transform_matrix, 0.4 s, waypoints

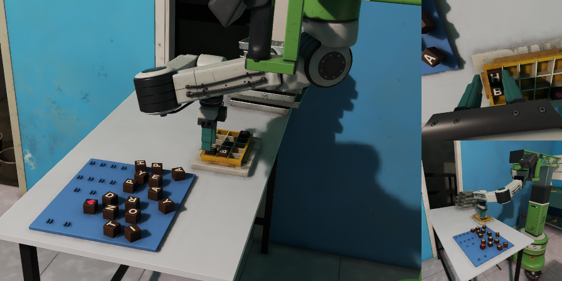R 622 -174 74, 1 0 -100, 1 -100 0, 40. Base. Camera 289 1256 811, 20 -87 -45, -97 -24 4
matrix: 1.000 0.008 0.007 0.622 0.009 -1.000 -0.001 -0.174 0.007 0.001 -1.000 0.074; gripper: 0.040
base: 0.000 0.000 0.000

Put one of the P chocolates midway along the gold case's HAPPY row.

matrix: 0.971 0.238 0.005 0.729 0.238 -0.971 0.000 -0.075 0.004 0.001 -1.000 0.067
